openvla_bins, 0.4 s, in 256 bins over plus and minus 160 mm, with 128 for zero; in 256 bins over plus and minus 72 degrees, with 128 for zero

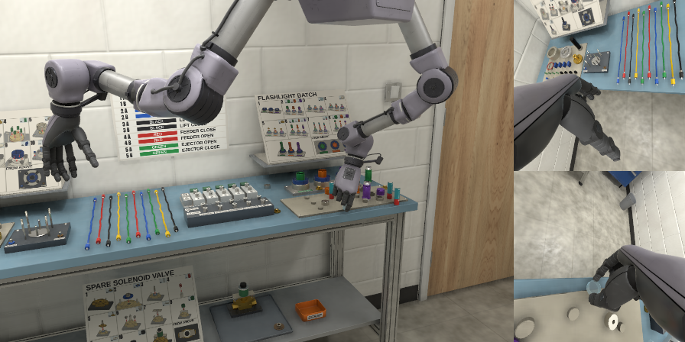R 304 115 1417, -10 80 60, -32 54 -78, 12, tips 15 27 125, 22 64 126, 5 43 72, -11 40 63, -27 38 57. L -423 -5 1001, 35 93 7, 76 -24 -60, 96, tips 15 12 123, 26 -105 124, 5 -106 125, -16 -106 122, -40 -102 103. Base. Camera 1402, -3 -96 -28

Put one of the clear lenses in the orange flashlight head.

119 75 165 119 144 131 0 128 130 127 128 127 127 128 128 124 128 128 124 128 128 126 128 128 128 128 128 128 255 128 128 128 128 128 128 128 128 128 128 128 128 128 128 128 128 128 128
